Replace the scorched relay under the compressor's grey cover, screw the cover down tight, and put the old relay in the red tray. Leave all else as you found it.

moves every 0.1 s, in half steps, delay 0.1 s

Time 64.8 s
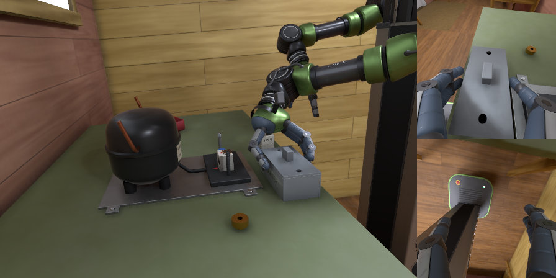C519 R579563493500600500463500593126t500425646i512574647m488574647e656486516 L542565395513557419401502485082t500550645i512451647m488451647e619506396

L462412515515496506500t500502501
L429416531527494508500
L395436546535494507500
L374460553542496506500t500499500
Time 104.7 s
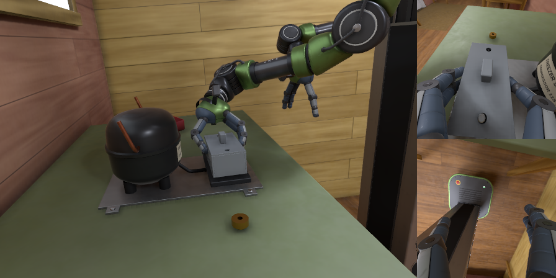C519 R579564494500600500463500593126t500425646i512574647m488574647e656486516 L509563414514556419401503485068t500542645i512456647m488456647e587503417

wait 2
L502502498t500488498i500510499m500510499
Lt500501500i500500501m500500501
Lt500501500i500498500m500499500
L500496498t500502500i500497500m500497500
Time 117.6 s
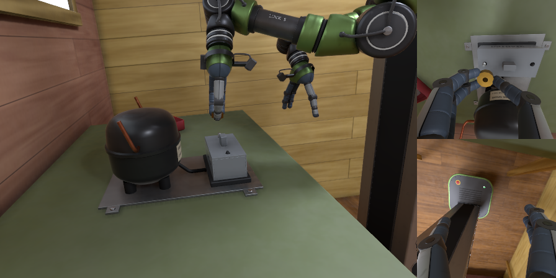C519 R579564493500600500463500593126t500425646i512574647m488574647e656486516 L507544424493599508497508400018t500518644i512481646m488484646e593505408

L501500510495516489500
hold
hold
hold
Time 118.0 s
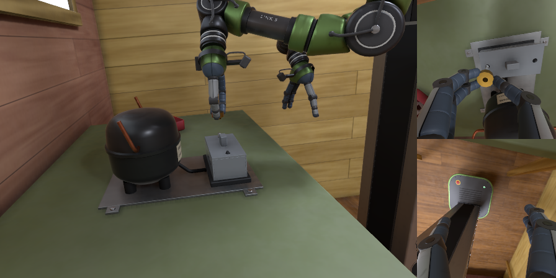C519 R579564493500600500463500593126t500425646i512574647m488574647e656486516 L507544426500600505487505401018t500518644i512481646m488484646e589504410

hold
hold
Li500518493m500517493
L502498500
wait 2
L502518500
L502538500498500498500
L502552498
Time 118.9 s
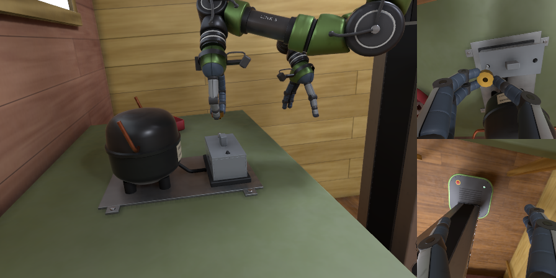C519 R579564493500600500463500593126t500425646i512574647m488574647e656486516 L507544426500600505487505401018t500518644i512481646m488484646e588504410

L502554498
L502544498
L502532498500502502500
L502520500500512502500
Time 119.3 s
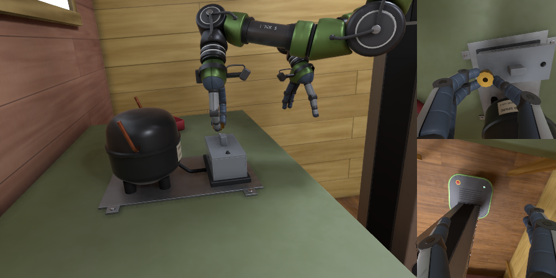C519 R579564493500600500463500593126t500425646i512574647m488574647e656486516 L507552426501600505487505401018t500518644i512481646m488484646e589504410

L502510500500524500500
L500504500500544500500
L500500500500560500500
L500500502500572500500
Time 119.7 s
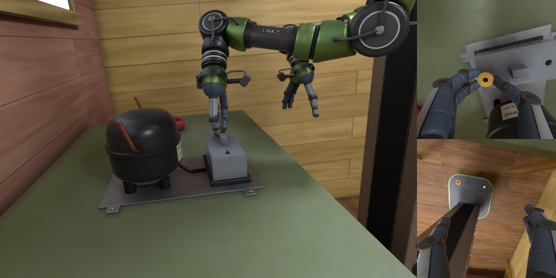C519 R579563493500600500463500593126t500425646i512574647m488574647e656486516 L507555426502600505478505403018t500518644i512481646m488484646e591504409

L500500502500576500500
L500500500500566500500
L500500500500552502500
L500500500500532502500
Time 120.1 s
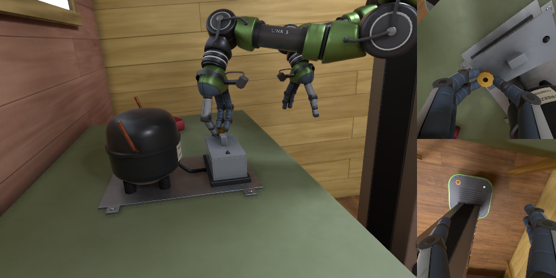C519 R579564493500600500463500593126t500425646i512574647m488574647e656486516 L507555426504600504443505418018t500518644i512481646m488484646e595505408

L500500500500518502500
hold
L500500500500504500500
hold
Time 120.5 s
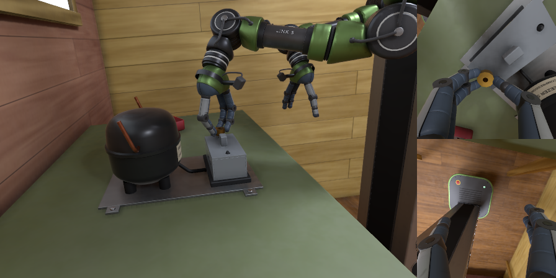C519 R579564493500600500463500593126t500425646i512574647m488574647e656486516 L507555426504600503432505427018t500518644i512481646m488484646e597506407

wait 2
L502500498t500486495i500514495m500512496
Lt500495499i500505499m500504499
Lt500501500i500499500m500499500
L504498501t500502500i500498500m500498500
L511492508t500503500i500497500m500497500
L518486519t500504500i500496500m500496500
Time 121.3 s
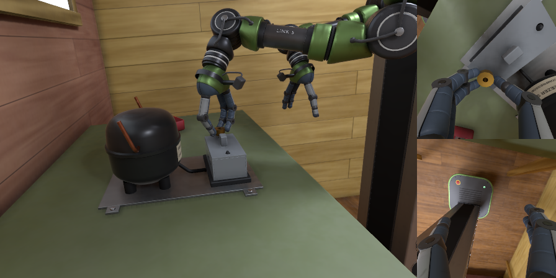C519 R579564493500600500463500593126t500425646i512574647m488574647e656486516 L507555426504600503431505427022t500520645i512479647m488482647e597506407

L511486536t500510500i500492500m500489500
L505490551t500510500i500493500
L510494560t500506499i500495500
L527498556t500502499
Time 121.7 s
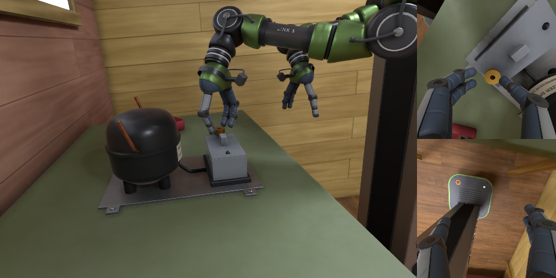C519 R579563493500600500463500593126t500425646i512574647m488574647e656486516 L509553430504600503431505427043t500533646i512473647m488473647e597506407

L545500537
L559502510t500495500
L560502478t500493500
L551504449t500492500
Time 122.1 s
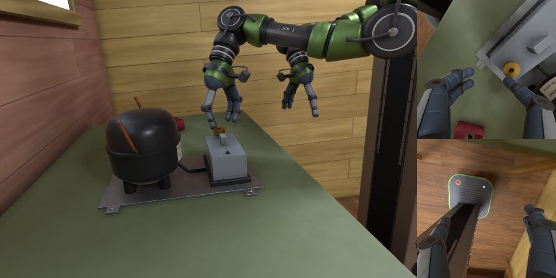C519 R578564494500600500463500593126t500425646i512574647m488574647e656486516 L512553438502600503431504428051t500539645i512470647m488470647e599506408

L521504432t500498500
L486504438
L457504460t500503501
L441504488t500505501
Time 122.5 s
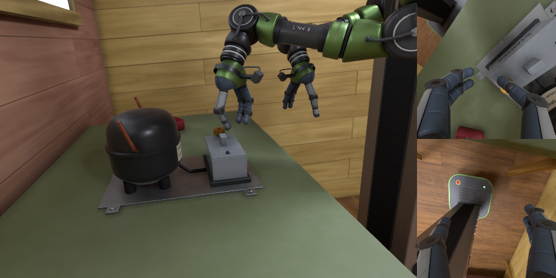C519 R579563493500600500463500593126t500425646i512574647m488574647e656486516 L518553430503600503431505428039t500527644i512470647m488470647e605507404

L442502522t500506502
L455502548t500507502
L485504563
L518504559t500499500
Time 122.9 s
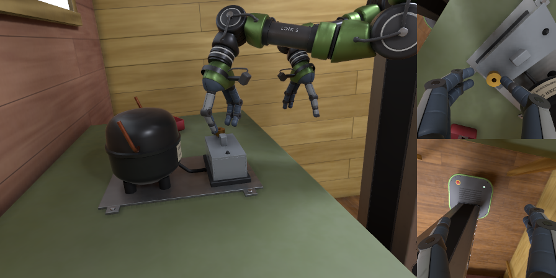C519 R579563493500600500463500593126t500425646i512574647m488574647e656486516 L510553429504600503432504427047t500535646i512470647m488470647e598506407

L545500537t500496500
L561500510t500495499
L560500478t500494499
L551502449t500494499
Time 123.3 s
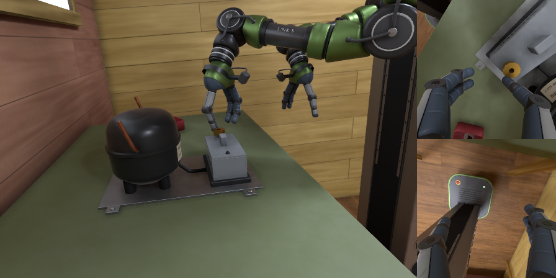C519 R578564494500600500463500593126t500425646i512574647m488574647e656486516 L512553438503600503431504428049t500536646i512470647m488470647e599506408

L519502434
L486502440
L457502462t500504500
L441500490t500505501
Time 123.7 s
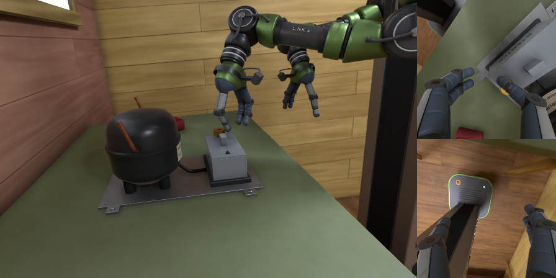C519 R579563493500600500463500593126t500425646i512574647m488574647e656486516 L518554430504600503431505428039t500527645i512470647m488470647e605507404

L442500522t500507501
L453500550t500506501
L485502563t500501500
L518500559t500498500
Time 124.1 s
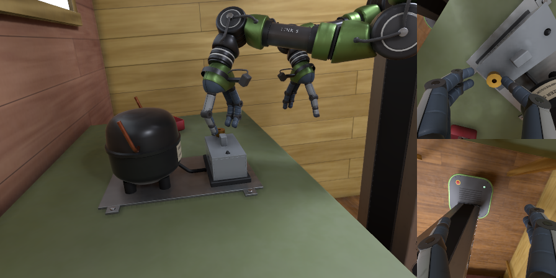C519 R579563493500600500463500593126t500425646i512574647m488574647e656486516 L510554429504600503432505427048t500536646i512470647m488470647e598506407

L545498537t500496500
L561500510t500495500
L560500478t500493499
L549502448t500494499
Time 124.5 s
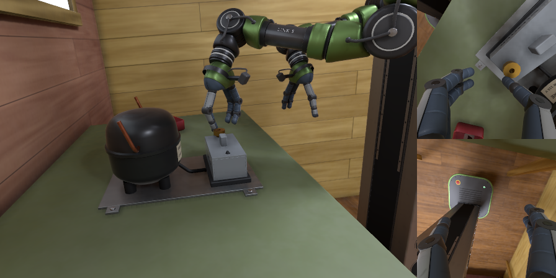C519 R579564494500600500463500593126t500425646i512574647m488574647e656486516 L512554438503600503431504428048t500536646i512470647m488470647e599506408

L519500436
L486500440
L457502462t500504501
L440502484t500505501
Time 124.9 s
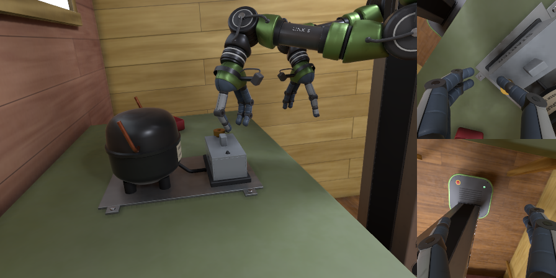C519 R579563493500600500463500593126t500425646i512574647m488574647e656486516 L518554430504600503431505428039t500527645i512470647m488470647e605507404

L440504494t500506501
L450508495t500506501
L469510492
Lt500500501
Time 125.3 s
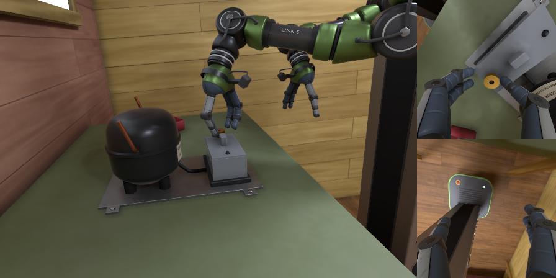C519 R579563493500600500463500593126t500425646i512574647m488574647e656486516 L509555427504600503432505427045t500532646i512470647m488470647e599506406

L495500493t500498500
hold
hold
hold
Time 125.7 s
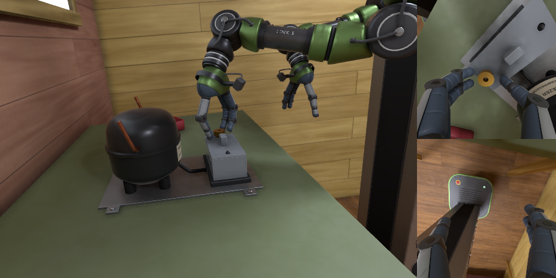C519 R579563493500600500463500593126t500425646i512574647m488574647e656486516 L507555426504600503431505427044t500532646i512470647m488470647e598506407

hold
L509496507
L514492518
L509492536
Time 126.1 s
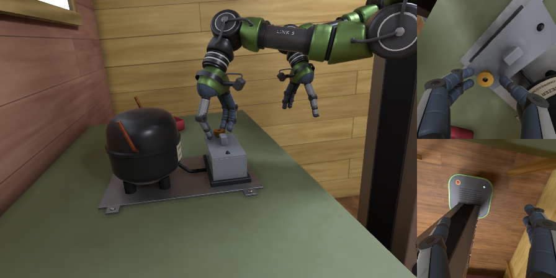C519 R579564493500600500463500593126t500425646i512574647m488574647e656486516 L507555426504600503431505427044t500531646i512470647m488470647e598506407

L501494553
L510496560
L526500558
L549500539t500496499
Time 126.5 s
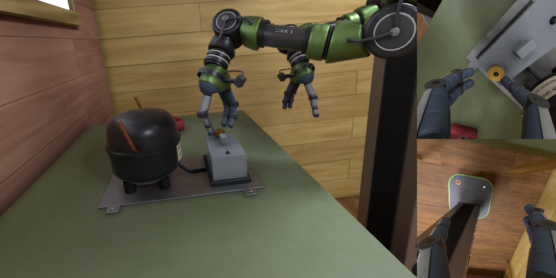C519 R579563493500600500463500593126t500425646i512574647m488574647e656486516 L508554432504600503431505427047t500534646i512470647m488470647e597506408

L567500513
L566500477t500494499
L552500445
L515500431
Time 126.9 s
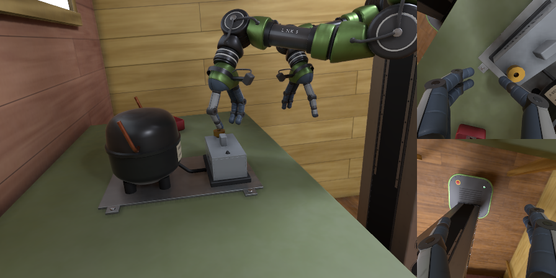C519 R578564494500600500463500593126t500425646i512574647m488574647e656486516 L515555437504600503431505428042t500530645i512470647m488470647e601506407

L480500437t500501500
L451500463t500502500
L435500487500500500500t500503501
L440504496
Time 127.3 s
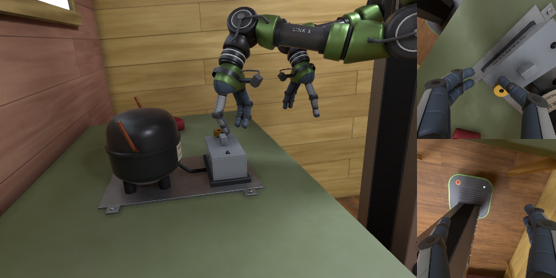C519 R579563493500600500463500593126t500425646i512574647m488574647e656486516 L516555427504600503431505427041t500529645i512470647m488470647e604507404

L454508494500494502500
L476508495500458500500
L492504499500414500500
L502500502500380500500
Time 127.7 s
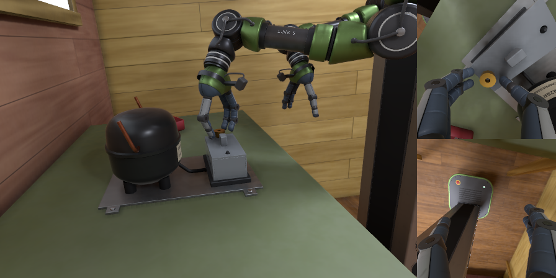C519 R579564493500600500463500593126t500425646i512574647m488574647e656486516 L508556426504600504435505424044t500531646i512470647m488470647e598506407

L502498502500370502500
L500498500498400502500
L500498498498438500500
hold
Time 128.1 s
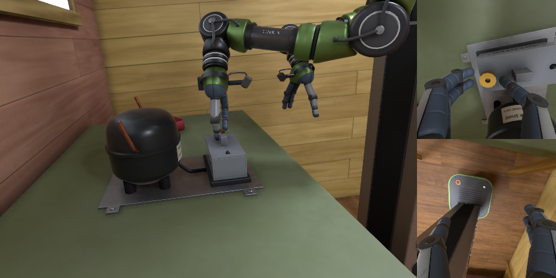C519 R579564493500600500463500593126t500425646i512574647m488574647e656486516 L508556427500600506490506401044t500531646i512470647m488470647e589504410

hold
hold
Lt500500499
hold
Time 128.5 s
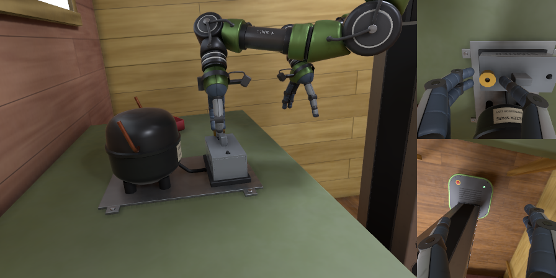C519 R579564493500600500463500593126t500425646i512574647m488574647e656486516 L508556427500600505502505400043t500531646i512470647m488470647e587504411

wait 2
L501500496t500497501i500504500m500504500
L501500492t500496501i500505500m500505500
Lt500496500i500505500m500505500
L503500494t500495500i500505500m500505500
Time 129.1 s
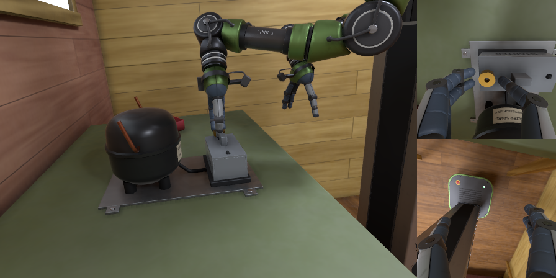C519 R579564493500600500463500593126t500425646i512574647m488574647e656486516 L508556426500600505502505400038t500529646i512473647m488473647e588504410

Lt500495500i500505500m500505500
Lt500495500i500505500m500505500
Lt500495500i500505500m500505500
Lt500495500i500505500m500505500
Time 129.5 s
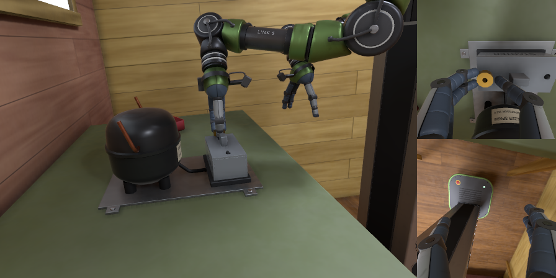C519 R579564493500600500463500593126t500425646i512574647m488574647e656486516 L508556426500600505502505400026t500523645i512479647m488479647e588504410

Lt500495500i500501500m500500499
L502500500500502500500t500499499i500502499m500502499
L500500500500516500500t500488495i500510496m500511496
L500500500500534500500t500478489i500519492m500520493
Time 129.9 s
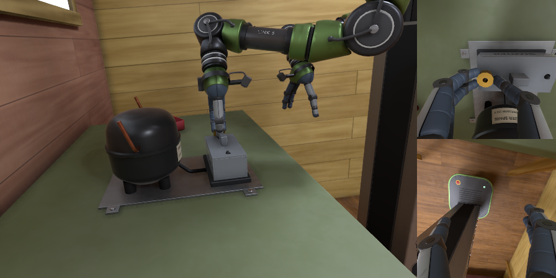C519 R579564493500600500463500593126t500425646i512574647m488574647e656486516 L508556426500600505502505400022t500519646i512480647m488480647e588504410

L500498500500562500500t500471484i500525489m500525489
L500498500500586500500i500524490m500523490
L500498500500606500500
L500498502500616502500t500473486
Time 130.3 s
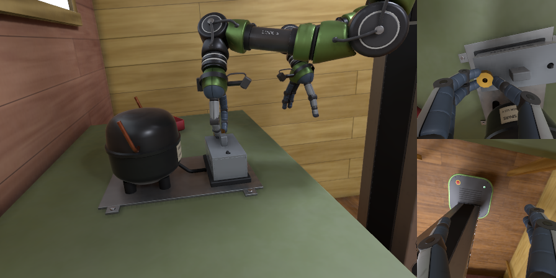C519 R579564493500600500463500593126t500425646i512574647m488574647e656486516 L507556426502600505477505403017t500517644i512482646m488483646e591505409

L500498502500620502500
L500498502500622502500
L502496502500620502500
L502496502500616502500
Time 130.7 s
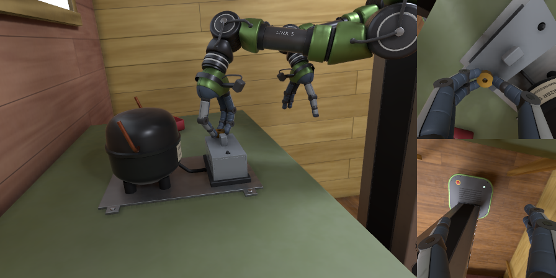C519 R579564493500600500463500593126t500425646i512574647m488574647e656486516 L507556426505600503426506433017t500517644i512483646m488483646e598506406

L502498502500600502500
L502498500500580502500
L502498500500552502500
hold
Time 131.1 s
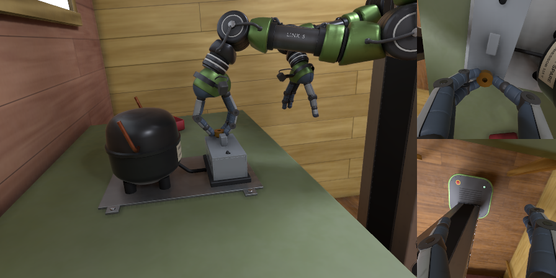C519 R579564493500600500463500593126t500425646i512574647m488574647e656486516 L507556426506600500402506481018t500517644i512482646m488483646e603506404

L502498498
L502498498502508500500
hold
hold
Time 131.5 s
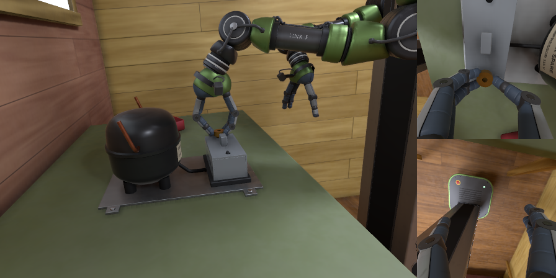C519 R579564494500600500463500593126t500425646i512574647m488574647e656486516 L507556426505600500400505492018t500517644i512482646m488482646e604507404

hold
Lt500479490i500519492m500518493
L502500498t500493497i500507498m500506498
Lt500501500i500499500m500499500
L503496496t500502500i500498500m500498500
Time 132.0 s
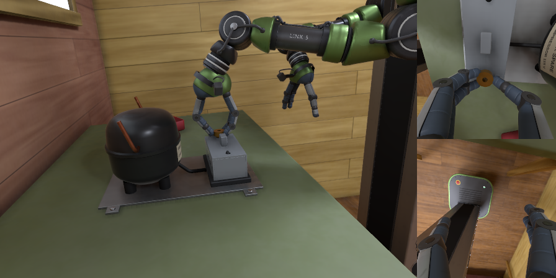C519 R579564494500600500463500593126t500425646i512574647m488574647e656486516 L507556427505600500400505493020t500519644i512481647m488482646e604507404

L503480496t500502500i500498500m500497500
L506462499498502500500t500503500i500497500m500496500
L521438511486504498500t500513501i500488500m500487500
L541422524472508496500m500488500
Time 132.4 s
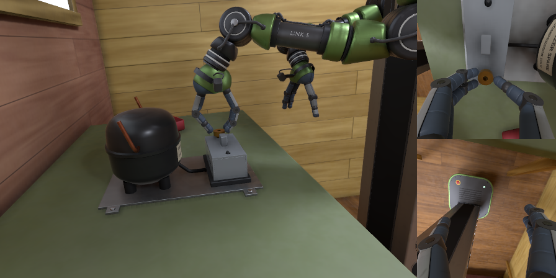C519 R579564493500600500463500593126t500425646i512574647m488574647e656486516 L507553426505600500400505494028t500522644i512477647m488477646e604507404

L567418539448510493500m500492500
L590422551429510488500
L603434557415504488500
L609444559408498493500
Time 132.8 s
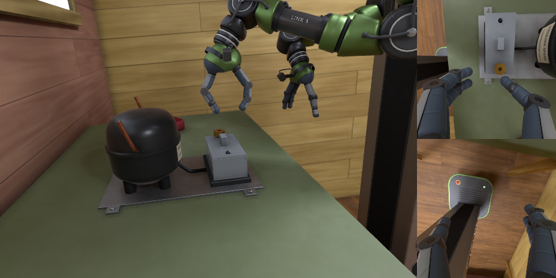C519 R579564493500600500463500593126t500425646i512574647m488574647e656486516 L517541431508596473400508498049t500533645i512467647m488467647e604506405

L605454557411492500500
L598460552420490507500
L581468541438490510500
L562478531456492510500
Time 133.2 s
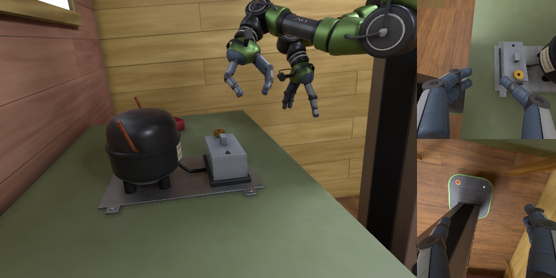C519 R579564494500600500463500593126t500425646i512574647m488574647e656486516 L532534439510575434400505492049t500534645i512467647m488467647e601506412

L538486519475494507500
hold
hold
hold
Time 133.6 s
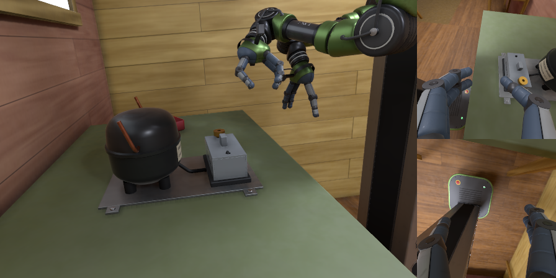C519 R579564494500600500463500593126t500425646i512574647m488574647e656486516 L539531442509564424401500488049t500534645i512467647m488467647e600505416

hold
hold
hold
hold
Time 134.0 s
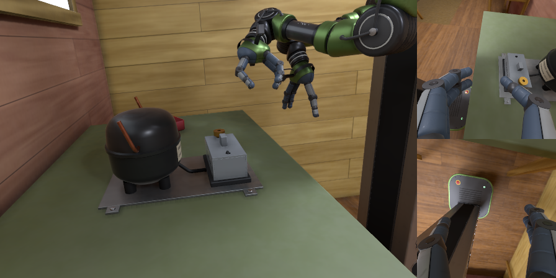C519 R579564494500600500463500593126t500425646i512574647m488574647e656486516 L539531442509564424401500488049t500534645i512467647m488467647e600505416

hold
hold
hold
hold
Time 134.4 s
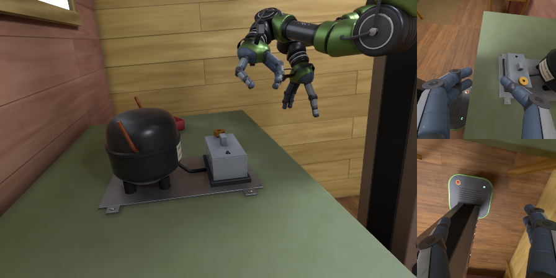C519 R579564494500600500463500593126t500425646i512574647m488574647e656486516 L539531442509564424401500488049t500534645i512467647m488467647e600505416

done
